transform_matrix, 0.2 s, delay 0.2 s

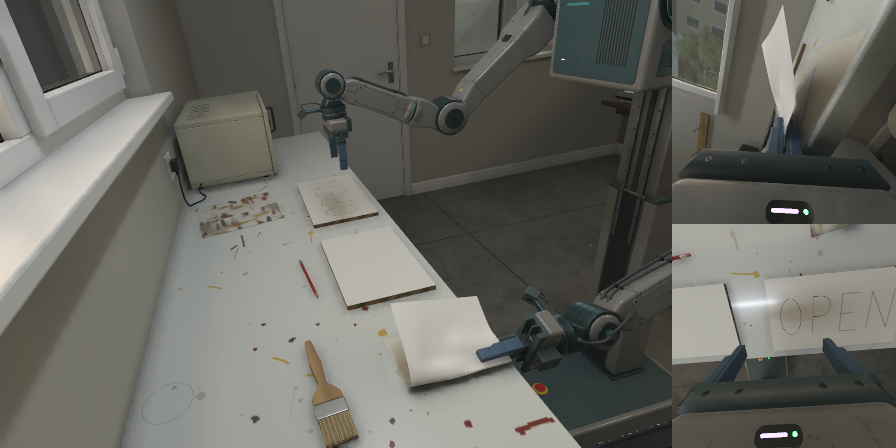R 725 -240 184, 0 0 -100, 0 -100 0, 110. L 646 423 19, 100 2 0, 0 -26 -96, 2. Camera 949 892 565, -15 -88 -45, -97 22 -11
right matrix: 1.000 0.000 0.001 0.725 0.000 -1.000 -0.001 -0.240 0.001 0.001 -1.000 0.184; gripper: 0.110
left matrix: 0.016 0.001 1.000 0.646 -0.964 -0.264 0.016 0.423 0.264 -0.964 -0.003 0.019; gripper: 0.002

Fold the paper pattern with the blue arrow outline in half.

left matrix: 0.017 -0.009 1.000 0.645 -0.998 -0.067 0.016 0.424 0.066 -0.998 -0.010 0.013; gripper: 0.000
